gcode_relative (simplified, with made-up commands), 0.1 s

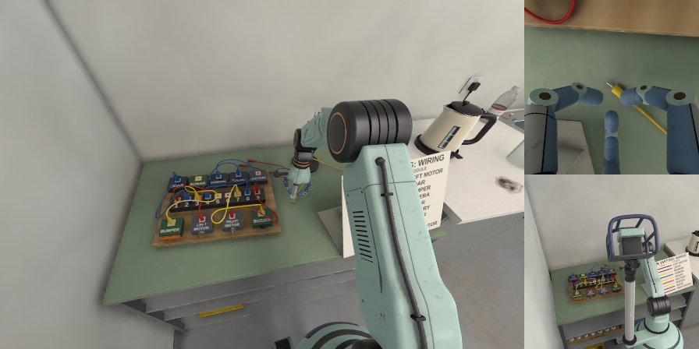R 515 -24 892, -20 11 -97, 84 -49 -23, 24, tips 0 -20 132, 17 10 132, -17 10 132. Base. Camera 47 196 1554, 67 -12 -73, -18 -98 0

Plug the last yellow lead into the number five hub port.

G91 G1 X10.5 Y-7.3 Z4.2 A1.8 B2.9 C-1.2 S20.3
